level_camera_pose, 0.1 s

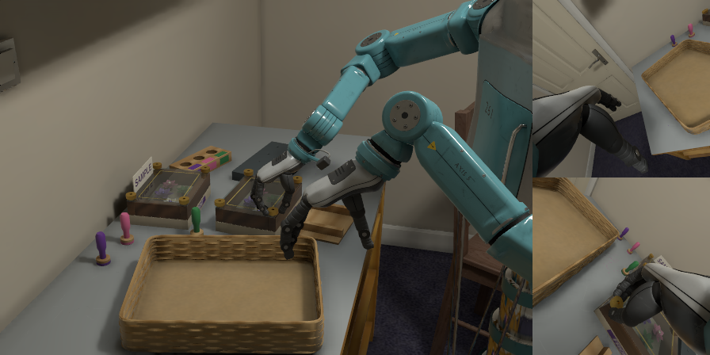R 14 686 1316, 0 100 1, -100 0 3, 21, tips 15 30 124, 24 65 125, 7 66 126. L 88 491 828, 0 100 0, 99 0 10, 96, tips 15 12 123, 21 -106 124, 4 -106 125. Base. Camera 1547, 0 42 91, 100 1 0
R503671579500600501400500503021t500500500i500500500m500500500 L522623457500600500599500510096t500500500i500500500m500500500 B500500500

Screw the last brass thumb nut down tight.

R503671579500600500400500490018t500503499i500498500m500498500
